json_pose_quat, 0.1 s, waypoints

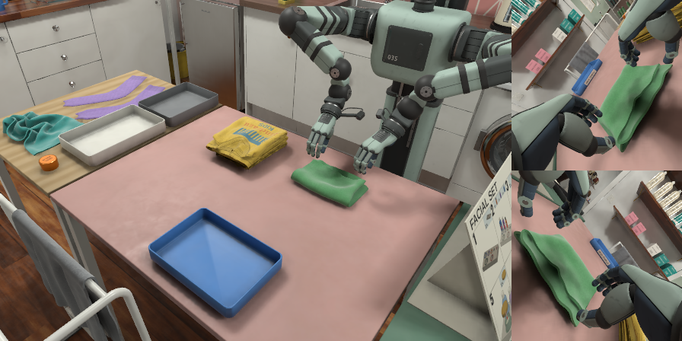R 516 -65 862, 28 3 -96, 95 12 28, 44, tips 12 11 104, 18 67 105, 3 68 105, -11 68 102. L 521 84 878, 17 -6 -98, -94 30 -18, 36, tips 12 -15 104, 18 -64 105, 3 -64 105, -11 -65 102. Base. Camera 1429 415 1534, -63 -51 -59, -63 78 0
{"right": {"position": [0.516, -0.065, 0.862], "rotation": [0.098, 0.654, 0.743, 0.105], "gripper": 0.044, "thumb": [0.012, 0.011, 0.104], "index": [0.018, 0.067, 0.105], "middle": [0.003, 0.068, 0.105], "ring": [-0.011, 0.068, 0.102]}, "left": {"position": [0.521, 0.084, 0.878], "rotation": [0.049, -0.589, 0.803, -0.073], "gripper": 0.036, "thumb": [0.012, -0.015, 0.104], "index": [0.018, -0.064, 0.105], "middle": [0.003, -0.064, 0.105], "ring": [-0.011, -0.065, 0.102]}, "base": [0.000, 0.000, 0.000]}

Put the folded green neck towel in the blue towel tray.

{"right": {"position": [0.519, -0.060, 0.860], "rotation": [0.086, 0.642, 0.755, 0.099], "gripper": 0.050, "thumb": [0.013, 0.006, 0.104], "index": [0.018, 0.072, 0.105], "middle": [0.003, 0.072, 0.105], "ring": [-0.011, 0.073, 0.102]}, "left": {"position": [0.525, 0.082, 0.872], "rotation": [0.053, -0.585, 0.806, -0.078], "gripper": 0.043, "thumb": [0.013, -0.011, 0.104], "index": [0.018, -0.068, 0.105], "middle": [0.003, -0.069, 0.105], "ring": [-0.011, -0.069, 0.102]}}
